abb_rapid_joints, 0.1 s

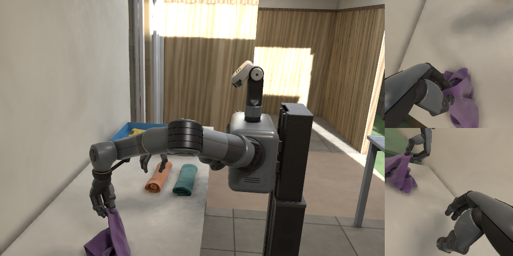R joints 17 29 -35 144 15 -93 34, 453 -56 986, 16 7 -99, 89 41 17, 50, tips 17 14 123, 27 80 125, 6 80 125, -16 80 121. L joints 109 75 -115 108 109 -61 9, 533 260 962, -42 30 -85, -70 49 52, 0, tips 18 -45 120, 25 -60 124, 6 -58 124, -13 -53 121. Torso joints 628. Base. Camera 157 1263 1605, 9 -95 -30, -99 -11 3
T_ROB_R: MoveAbsJ [17.3,29.3,-35.0,143.8,14.6,-93.2,33.6], vmax, fine, tool0;
T_ROB_R: g_MoveTo 49.5;
T_ROB_R: Set_thumb [16.9,13.8,123.4];
T_ROB_R: Set_index [26.5,79.6,124.7];
T_ROB_R: Set_middle [5.6,79.9,124.6];
T_ROB_R: Set_ring [-15.5,79.8,120.7];
T_ROB_L: MoveAbsJ [109.3,74.8,-115.3,108.1,108.7,-60.6,8.9], vmax, fine, tool0;
T_ROB_L: g_MoveTo 0.0;
T_ROB_L: Set_thumb [17.7,-44.5,120.0];
T_ROB_L: Set_index [24.6,-59.6,124.2];
T_ROB_L: Set_middle [5.6,-58.3,124.2];
T_ROB_L: Set_ring [-13.1,-53.4,121.0];
Set_torso [627.9];
Set_base [0.0,0.0,0.0];

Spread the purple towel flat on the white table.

T_ROB_R: MoveAbsJ [17.6,29.2,-34.9,143.7,14.8,-93.4,33.6], vmax, fine, tool0;
T_ROB_R: g_MoveTo 49.7;
T_ROB_R: Set_thumb [16.9,13.5,123.4];
T_ROB_R: Set_index [26.4,79.6,124.7];
T_ROB_R: Set_middle [5.6,80.1,124.6];
T_ROB_R: Set_ring [-15.5,80.0,120.7];
T_ROB_L: MoveAbsJ [110.3,75.5,-115.9,109.1,108.7,-59.9,9.8], vmax, fine, tool0;
T_ROB_L: Set_thumb [20.9,-67.0,108.1];
T_ROB_L: Set_index [23.2,-41.3,116.5];
T_ROB_L: Set_middle [5.6,-48.7,119.9];
T_ROB_L: Set_ring [-13.4,-54.2,121.1];
